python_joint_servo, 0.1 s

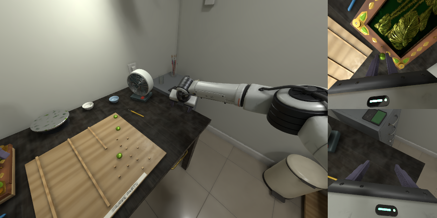R joints 92 4 -108 58 -107 59 79, 688 -21 86, 52 0 -85, -22 -97 -14, 96. L joints 95 99 -100 69 91 -85 -13, 274 715 83, 0 0 -100, -28 96 0, 25. Torso joints 298. Base. Camera 154 12 526, 75 10 -65, 14 -99 0
right.servo_j([1.605, 0.064, -1.892, 1.013, -1.875, 1.022, 1.379])
right.gripper.move(0.096)
left.servo_j([1.661, 1.721, -1.744, 1.204, 1.591, -1.487, -0.229])
left.gripper.move(0.025)
torso.move(0.298)
base.move(0.000, 0.000, 0.000)

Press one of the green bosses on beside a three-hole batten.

right.servo_j([1.606, 0.063, -1.891, 1.012, -1.875, 1.023, 1.379])
left.servo_j([1.661, 1.721, -1.742, 1.205, 1.585, -1.489, -0.229])
left.gripper.move(0.000)
